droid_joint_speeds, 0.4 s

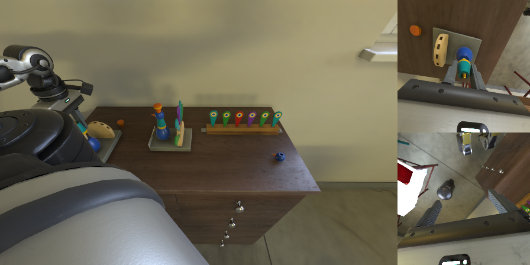R joints 120 52 -71 120 -50 114 -100, 280 -195 352, 0 0 -100, 0 100 0, 110. L joints 89 138 -90 112 -89 89 -74, 90 581 119, 0 0 -100, -74 -68 0, 29. Torso joints 433. Base. Head 45 44. Camera 98 58 451, 52 51 -69, 70 -71 0

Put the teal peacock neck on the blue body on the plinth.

[0.02, -0.02, 0.01, -0.03, 0.02, 0.02, 0.00, 0.00, 0.00, -0.01, -0.19, -0.01, -0.07, -0.18, 0.00, 1.00, -0.010, 0.000, 0.000, 0.000, 0.00, 0.00]
